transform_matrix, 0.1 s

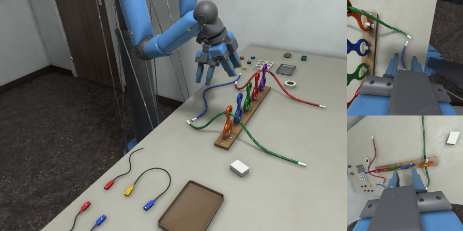R 499 -173 1044, 35 32 -88, 0 -94 -34, 36. L 331 -92 919, -1 -42 -91, -100 3 0, 36. Base. Camera 810 -990 1442, -48 67 -56, 83 55 -6
right matrix: 0.938 -0.001 0.345 0.499 -0.118 -0.940 0.319 -0.173 0.325 -0.341 -0.882 1.044; gripper: 0.036
left matrix: -0.033 -0.999 -0.011 0.331 -0.905 0.035 -0.424 -0.092 0.424 -0.004 -0.906 0.919; gripper: 0.036
base: 0.000 0.000 0.000

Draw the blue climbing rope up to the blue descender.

right matrix: 0.939 -0.001 0.345 0.498 -0.119 -0.940 0.320 -0.174 0.324 -0.341 -0.882 1.026
left matrix: -0.033 -0.999 -0.011 0.331 -0.906 0.035 -0.423 -0.092 0.423 -0.004 -0.906 0.901
